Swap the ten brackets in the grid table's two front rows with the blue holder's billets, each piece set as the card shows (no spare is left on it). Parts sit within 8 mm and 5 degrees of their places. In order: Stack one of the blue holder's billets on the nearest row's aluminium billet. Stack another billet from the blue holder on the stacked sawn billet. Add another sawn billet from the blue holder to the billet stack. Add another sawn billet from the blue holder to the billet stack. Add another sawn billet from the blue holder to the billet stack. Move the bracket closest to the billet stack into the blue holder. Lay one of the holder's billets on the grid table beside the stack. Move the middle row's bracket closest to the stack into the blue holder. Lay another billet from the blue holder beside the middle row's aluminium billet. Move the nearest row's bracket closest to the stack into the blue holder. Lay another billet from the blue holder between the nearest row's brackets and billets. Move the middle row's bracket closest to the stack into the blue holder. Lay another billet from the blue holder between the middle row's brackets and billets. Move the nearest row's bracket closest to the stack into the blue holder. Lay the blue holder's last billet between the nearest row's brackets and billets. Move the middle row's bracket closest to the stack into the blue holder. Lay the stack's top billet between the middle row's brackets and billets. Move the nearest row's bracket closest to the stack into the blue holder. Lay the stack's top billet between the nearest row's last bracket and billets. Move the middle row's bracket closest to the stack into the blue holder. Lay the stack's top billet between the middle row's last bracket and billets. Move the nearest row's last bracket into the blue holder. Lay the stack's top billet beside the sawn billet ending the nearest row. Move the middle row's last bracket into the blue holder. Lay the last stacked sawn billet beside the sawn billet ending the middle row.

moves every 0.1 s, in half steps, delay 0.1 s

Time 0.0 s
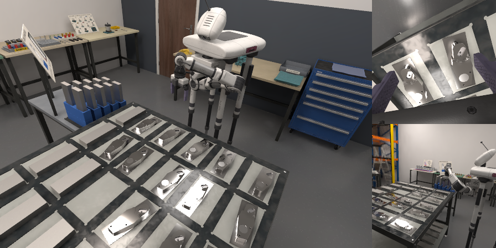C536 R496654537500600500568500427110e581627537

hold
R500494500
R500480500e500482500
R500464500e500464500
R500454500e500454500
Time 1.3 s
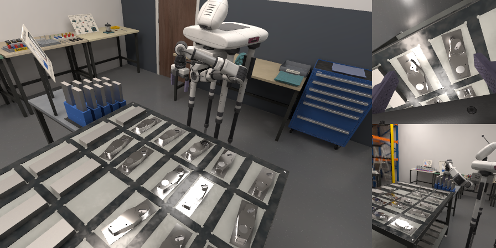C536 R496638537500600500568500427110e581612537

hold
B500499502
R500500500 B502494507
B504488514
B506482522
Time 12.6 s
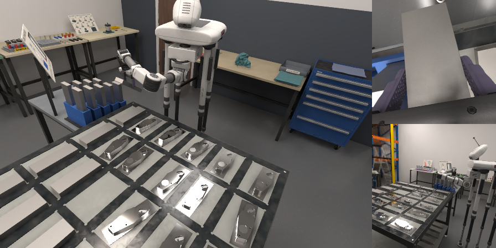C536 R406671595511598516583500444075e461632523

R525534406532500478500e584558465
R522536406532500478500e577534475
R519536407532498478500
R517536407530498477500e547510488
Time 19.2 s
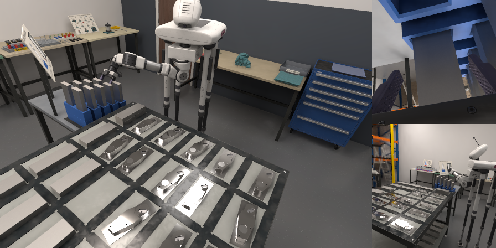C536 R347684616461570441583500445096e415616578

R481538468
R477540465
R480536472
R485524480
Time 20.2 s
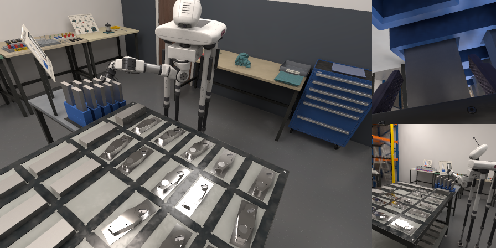C536 R342694608461570441583500445096e414621575

hold
R500500500500500500460
R500500500500500500490
R500496500500500500490
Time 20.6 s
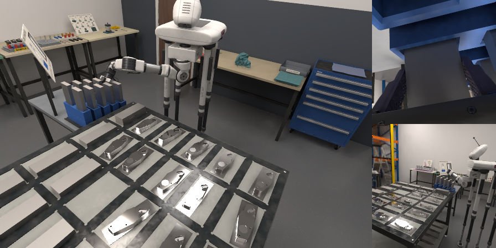C536 R342694608461570441583500445075e414621575

R500480500500500500490
R500458500
R498424499
R502402501
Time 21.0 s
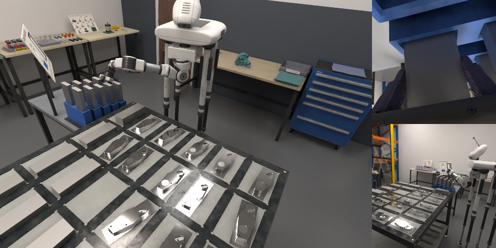C536 R342687607462571441583499445075e416617574

R502412504
R501434503
R500464500
hold
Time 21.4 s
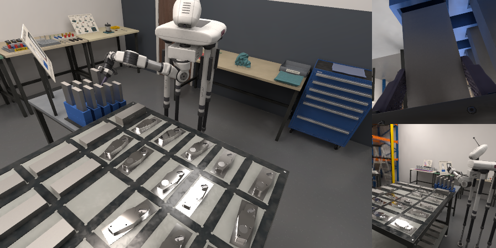C536 R342673608461571441583500445075e418610574

R502494501
R502494501497500501500
hold
R502492501
R502484501500500500500
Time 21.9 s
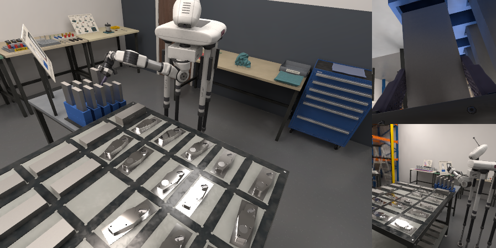C536 R342673608462571441583499445075e418610574

R503476499504500498500
R506462499511500495500
R507448497517500490500
R508430496522500486500
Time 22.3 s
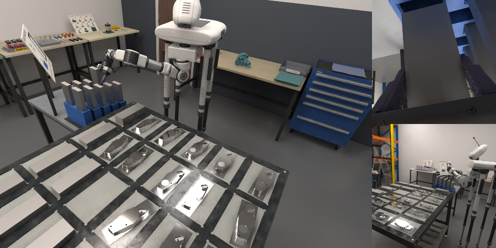C536 R342669607464576446583499445075e421608571

R511420491526500483500
R513418487527500482500
R518422483527500482500
R522428478530500481500
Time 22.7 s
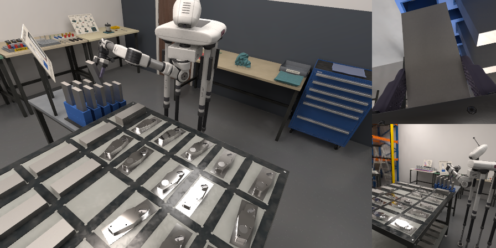C536 R345653605476590463583499444075e426604565

R529436471530500481500
R541452465528500480500
R550466459528500480500
R561482452530500481500
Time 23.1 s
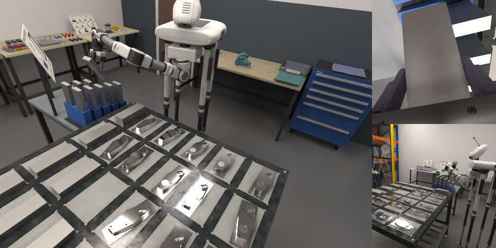C536 R352642599490598485583500444075e431604556

R571496444530500481500
R577506439528498480500
R581514437529500479500
R580524438528500480500
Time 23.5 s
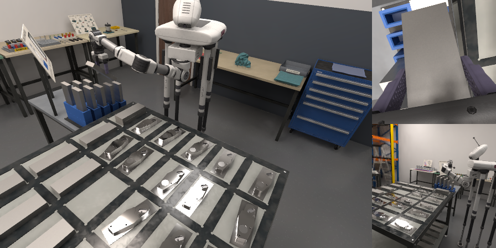C536 R368643587505600508583501444075e443611540

R580530438525500481500e565544435
R578540442525500481500e570536443
R575546447524500482500e571524452
R570554450524500482500e568522459
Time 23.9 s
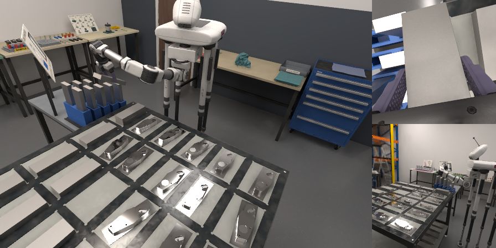C536 R384652574518594528583500444075e458620527

R568556452524500482500e566534463
R567560454523500484500e562528469
R567562454523500484500e561526474
R568560457523500484500e554540476
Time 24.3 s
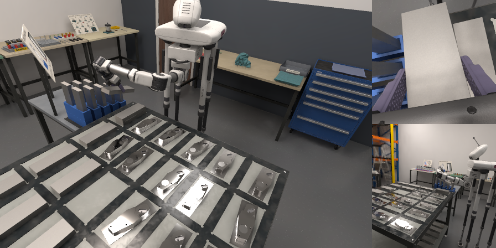C536 R399666563528586543583501444075e472626520

R564558459522500486500e548552479
R552550465519500486500e537522489
R542540473515500488500e526508493
R530524481510500492500e515510496
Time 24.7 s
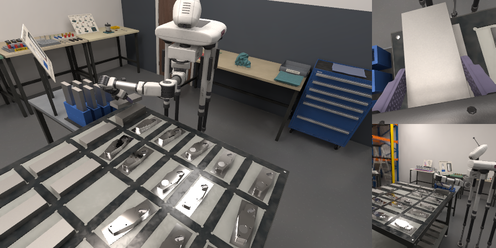C536 R412679555537574556583500445075e481633517

R518512488506500494500e507510497
R509502494e506504499
hold
hold
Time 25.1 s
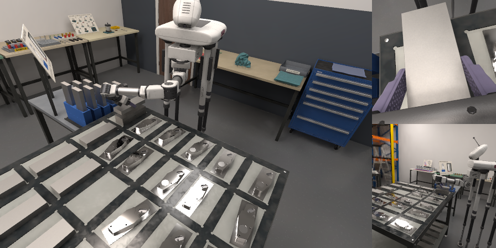C536 R415683553539571558583500445075e482635516

R500492500503500499500
hold
R498496499
R498508499501500498500
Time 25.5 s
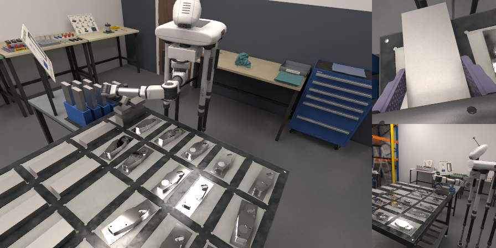C536 R415683553539571559583500445075e482635516

R500520500
R500524500e496514499
R501520498e500508500
R501512498e500504500
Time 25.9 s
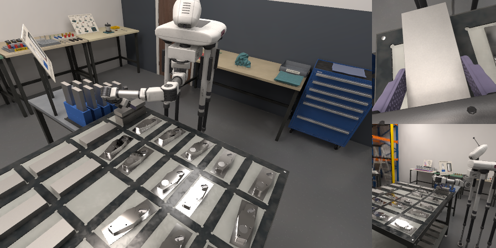C536 R415688553539571559583500445075e482638516

R500510500500500500513e500504500
R499504502e500500500
hold
hold
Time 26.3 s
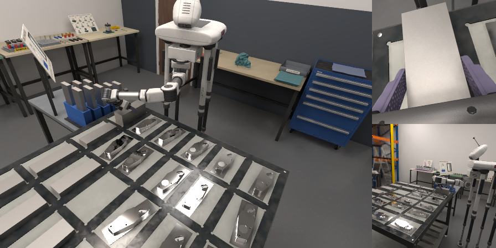C536 R416690553539571559583500445088e482639516

hold
hold
hold
R500490500
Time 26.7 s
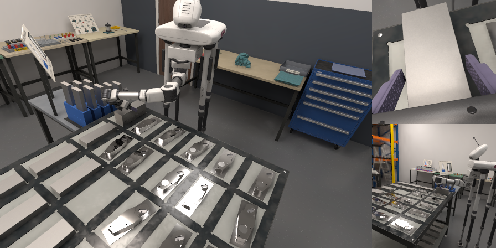C536 R416690553539571559583500445088e482639516

R500476500
R496456502
R489442505496500502500
R469442518486500510500
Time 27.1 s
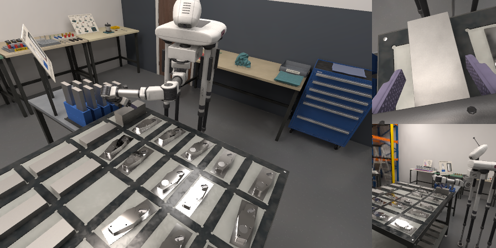C536 R414682553538572558583500445088e481634516

R449448533477500516508e468440515
R433448542472500520500
R425446546469500520500
R425450546468500522500
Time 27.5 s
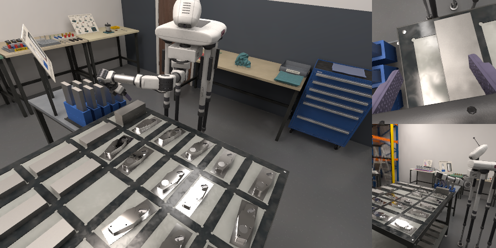C536 R401670562528586542583500445096e473621521

R423454547468500522500
R420458547468500522500
R418464551468500522500e436466541
R417472552468500522500e432478543
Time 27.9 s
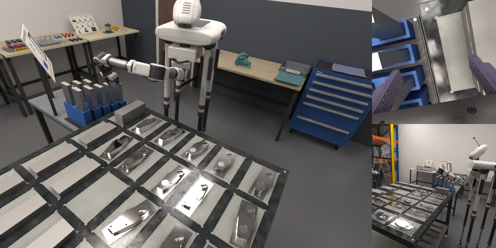C536 R383661572514597519583499444096e459611529

R414480553470500523500e428492546
R413486554469500525500e427488555
R413492557467500524500e424496559
R413496557468500522500e422502566
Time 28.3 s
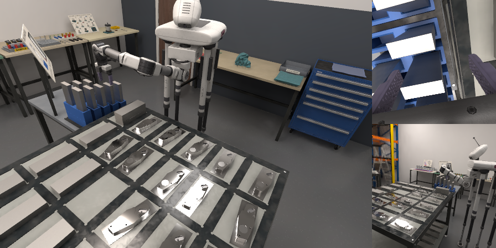C536 R365657584497600496583500444096e443609541

R411502556468500522500e429496573
R415510554467500524500e437490578
R422516551467500524500e440506575
R431528545467500524500e444524566
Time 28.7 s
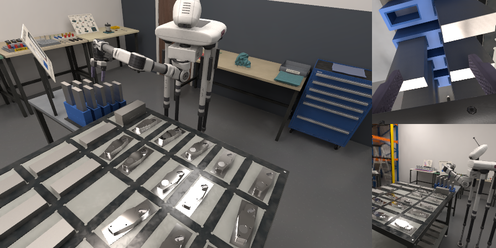C536 R346658596482594472583500444096e428609557

R441542537468500522500e451526559
R458558527468500522500
R474570517468500522500
R491570503472500520500
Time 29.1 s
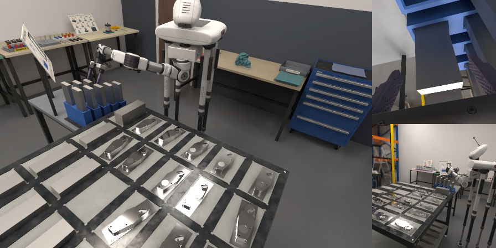C536 R336669602468581451583500445096e419614569

R503560495477500516500
R507542493485502512500
R506526494491502506500
R504512498496500502500
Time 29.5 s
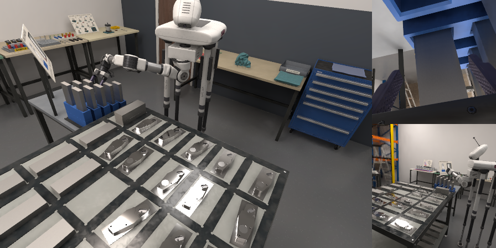C536 R337679601461571441583500444096e418616570

hold
hold
hold
R492512487
R485526476
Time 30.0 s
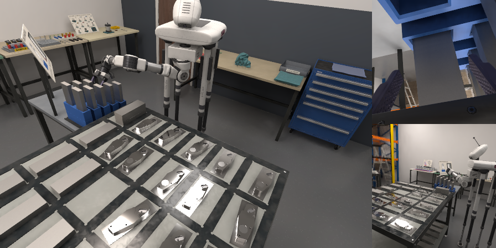C536 R337679601461570441583500444096e418617570

R481538468
R477542465
R479536471
R485526480500500500500
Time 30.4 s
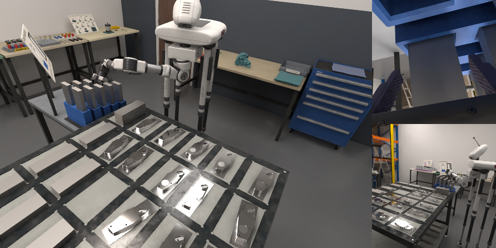C536 R333687594461570441583500445096e417622568

R493512488
hold
R500500500
R499500502500500500460
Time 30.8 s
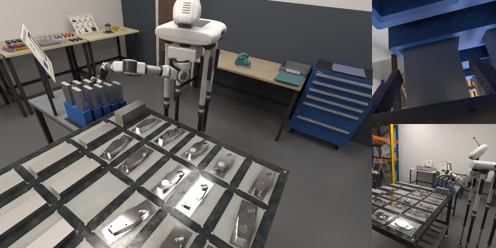C536 R331690591461570441583500445096e417623568

R499500502500500500460
R502500501500500500460
R500500500500500500460
R500500500500500500460
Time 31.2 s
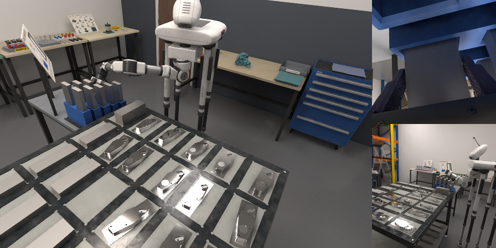C536 R331690592461570441583499445075e417623568

R500500500500500500490
R500496500500500500490
R500480500500500500490
R500458500
R498424499
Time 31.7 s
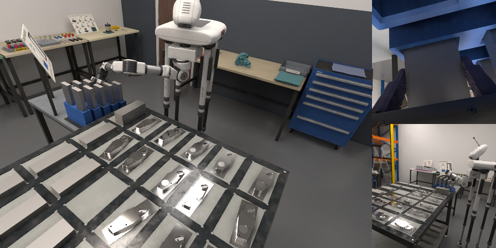C536 R331689592462571441583499445075e417621568

R502402501
R503410502
R501434503
R500464500
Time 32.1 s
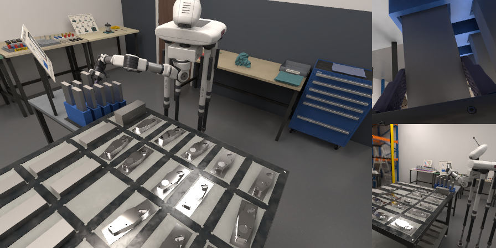C536 R332672592461571441583499445075e420613568

hold
hold
hold
R503484502500500500500
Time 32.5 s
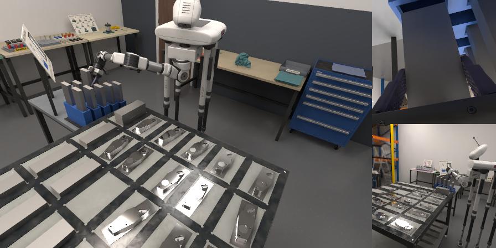C536 R331669592461571441583499445075e420612568

R505472503501500498500
R508450503507500497500e507496490
R513432502512500493500e508504481
R518414498517500490500e514488483
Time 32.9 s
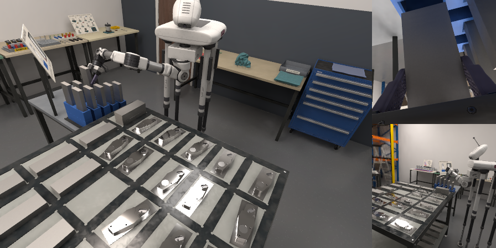C536 R333661592464576446583499445075e422612565

R524402497521500487500e518472488
R532394495523500484500e524462490
R541400489527500482500e526464486
R556418475527500482500e534474467
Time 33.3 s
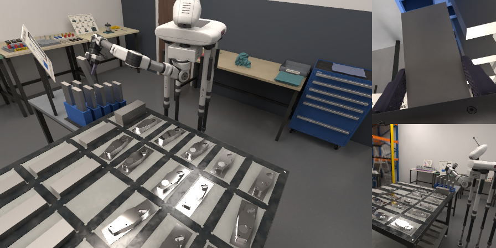C536 R339641591475589462583499444075e426606562

R570442460528500480500e544484450
R581466451530498481500e552498434
R589486447531498480500e562502426
R593504444529500479500e566510424
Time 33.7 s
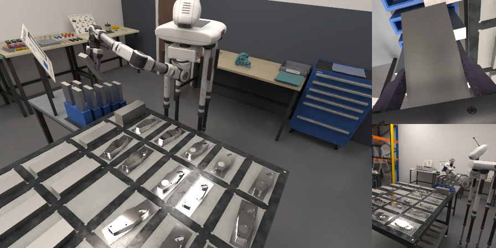C536 R356635582489598483583500445075e437605549

R592516446529500479500e564524427
R591526448529500479500e565540428
R590534449531500480500e565544433
R586542454531500480500e569536440
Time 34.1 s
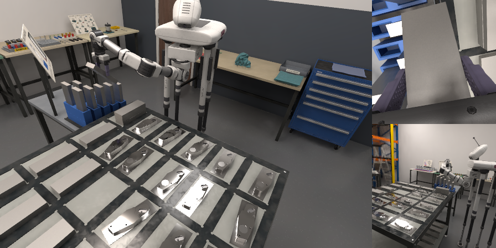C536 R375641570504600506583500444075e451613533

R582550457530500477500e574522451
R579556462530500477500e573516460
R577558465532500478500e570520465
R577560468532500478500e563532468
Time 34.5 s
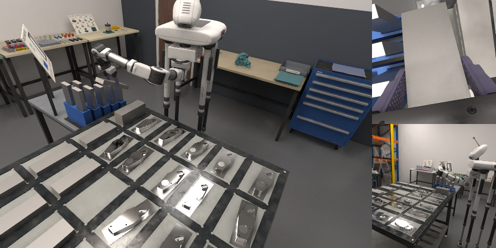C536 R392654562519594528583500445075e466618524

R573560470532500478500e557530473
R571560473532500478500e552532477
R567556475531500480500e543526483
R558548479527500482500e535524487
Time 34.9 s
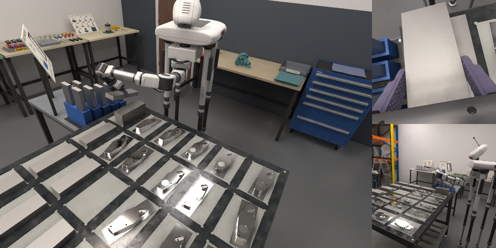C536 R408669556532581549583500445075e478625518

R547536484522500486500e524530490
R531524490515500488500e514526493
R519512493510500492500e505516496
R508502498e501508498
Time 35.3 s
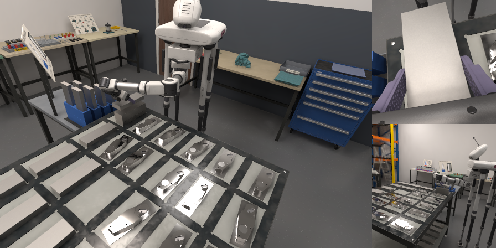C536 R415676553539572558583500445075e482631517

R503496499
hold
hold
R500494500503500499500
hold
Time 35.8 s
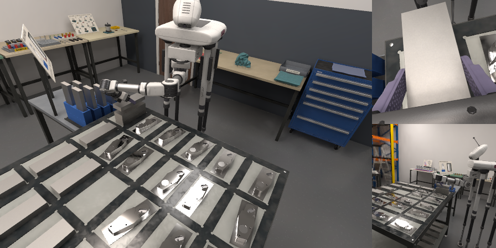C536 R415676553539571559583500445075e482631517

R500502500
R500516500501500498500
R500524500e496512499
R500524500e496512499
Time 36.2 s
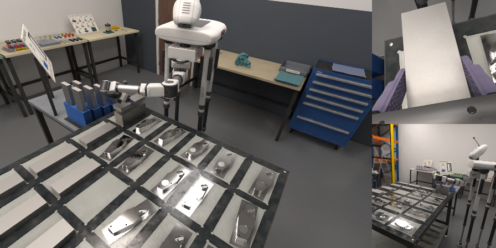C536 R415679553539571559583500445075e482634516

R500516500e496508499
R500508500e500502500
R502506501500500500513
hold
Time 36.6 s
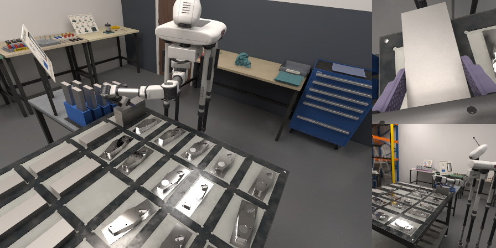C536 R415683553539571559583500445075e482635516

hold
hold
hold
hold
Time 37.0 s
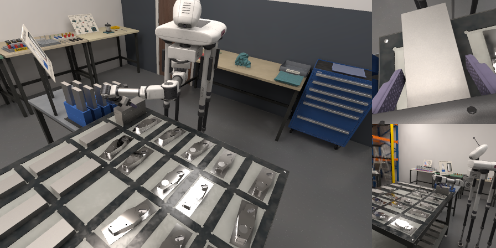C536 R416683553539570559583500445088e482635516

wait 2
R500490500
R498476499
R496458499499500502500
R488444504496500502500
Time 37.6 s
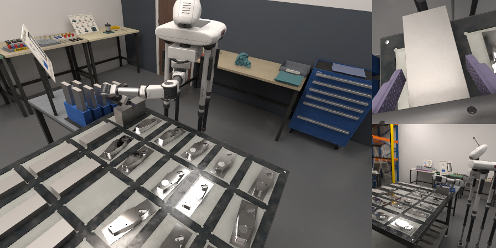C536 R415680553539571559583500445088e482633516

R462442513487500508500e475452512
R437450522477500516508e458440520
R419450527472500520500
R412450530469500520500
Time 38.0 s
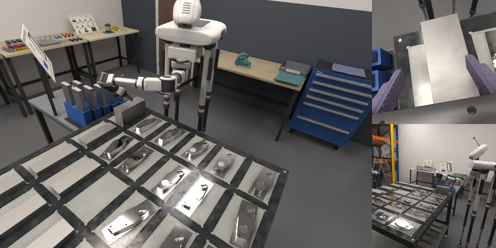C536 R405668556533580550583500444088e474621520

R409452531468500522500
R408458532468500522500
R406464533468500522500e439448548
R403472533467500524500e436456551
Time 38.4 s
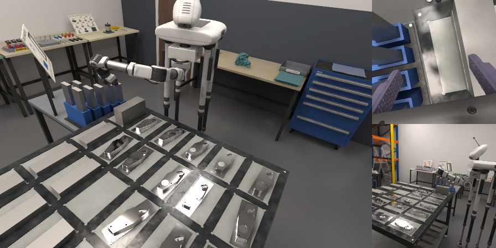C536 R385658563520594529583500444096e460610529

R403478533467500524500e433482546
R402484535468500522500e430492550
R401490537468500522500e430498554
R399494538467500524500e429504558
